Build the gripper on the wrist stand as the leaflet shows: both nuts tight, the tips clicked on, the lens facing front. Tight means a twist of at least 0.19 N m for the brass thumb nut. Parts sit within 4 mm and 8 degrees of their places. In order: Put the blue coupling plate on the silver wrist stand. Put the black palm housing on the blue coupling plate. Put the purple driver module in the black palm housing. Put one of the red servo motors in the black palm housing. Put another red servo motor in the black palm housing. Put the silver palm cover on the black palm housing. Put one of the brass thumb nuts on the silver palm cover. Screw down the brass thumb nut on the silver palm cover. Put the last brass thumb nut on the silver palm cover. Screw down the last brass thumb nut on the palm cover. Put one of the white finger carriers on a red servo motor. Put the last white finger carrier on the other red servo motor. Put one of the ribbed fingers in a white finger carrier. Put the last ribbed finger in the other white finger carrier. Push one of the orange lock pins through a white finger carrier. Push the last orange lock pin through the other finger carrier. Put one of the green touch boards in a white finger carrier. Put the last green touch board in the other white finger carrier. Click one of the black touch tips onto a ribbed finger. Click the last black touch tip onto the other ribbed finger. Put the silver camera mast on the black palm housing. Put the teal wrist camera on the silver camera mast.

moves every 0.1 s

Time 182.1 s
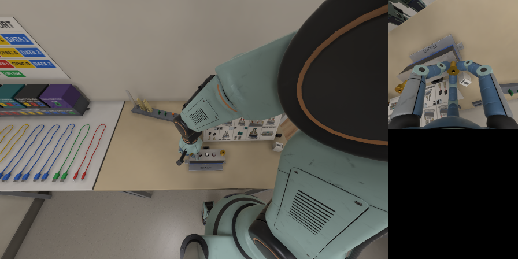C558 R495641308500600500447499585016t500485646i513508645m484508646e531509271 E500558

R501499502500534500500
R501499502500521500500
R502499502500507500500
R502499502m535477469
hold
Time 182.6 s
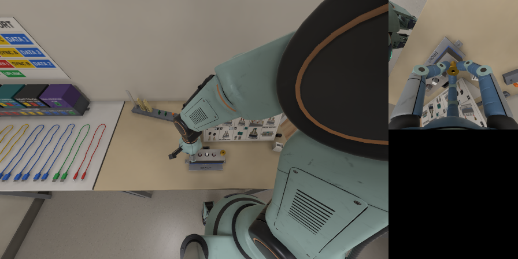C558 R495641308500600500477500597016t500485646i513508645m484508646e531509271 E500558

R502499502500502500500
R502499502500515500500
R502499502500529500500
R502499502500535500500
R502499501500534500500
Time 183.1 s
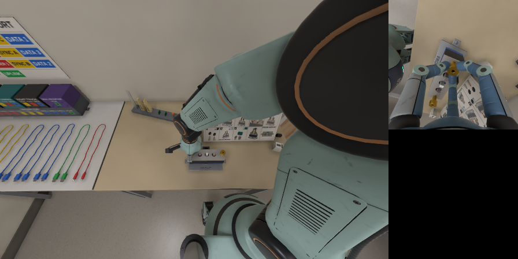C558 R495641308500600500513500599016t500485646i513508645m484508646e531509271 E500558

R502499501500522500500
hold
hold
R503499501500500500500t500528482m536478469
R503499501500502500500
